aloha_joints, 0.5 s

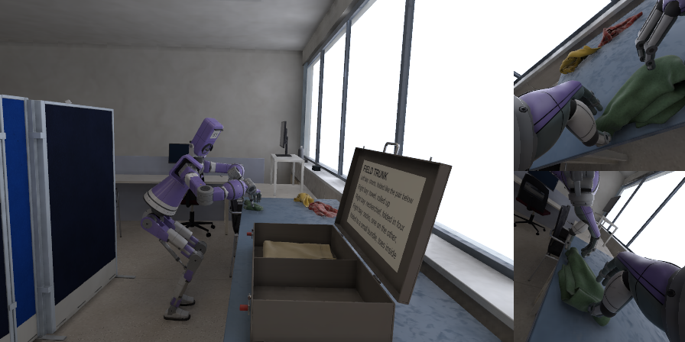R joints 86 61 -50 106 110 -52 -43, 521 -142 50, 12 33 -94, 31 88 35, 45, tips 15 17 124, 21 77 125, 4 77 125, -13 77 122. L joints 118 27 -87 125 49 -103 102, 476 21 36, 0 0 -100, -99 -17 0, 46, tips 15 -16 124, 21 -77 125, 4 -77 126, -13 -78 122. Torso joints 284. Base. Camera 487 -2355 543, 2 99 -12, 100 -2 3
[2.066, 0.466, -1.521, 2.174, 0.850, -1.799, 1.781, 0.48, 0.015, -0.016, 0.124, 0.021, -0.077, 0.125, 0.004, -0.077, 0.126, -0.013, -0.078, 0.122, 1.508, 1.063, -0.874, 1.851, 1.912, -0.913, -0.751, 0.47, 0.015, 0.017, 0.124, 0.021, 0.077, 0.125, 0.004, 0.077, 0.125, -0.013, 0.077, 0.122, 0.284, 0.000, 0.000, 0.000]

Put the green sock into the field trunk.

[2.265, 0.466, -1.540, 2.159, 1.041, -1.746, 1.778, 0.54, 0.015, -0.012, 0.124, 0.021, -0.082, 0.125, 0.004, -0.082, 0.126, -0.013, -0.083, 0.122, 1.606, 1.106, -0.825, 1.858, 1.966, -1.015, -0.680, 0.47, 0.015, 0.017, 0.124, 0.021, 0.077, 0.125, 0.004, 0.077, 0.125, -0.013, 0.077, 0.122, 0.284, 0.000, 0.000, 0.000]
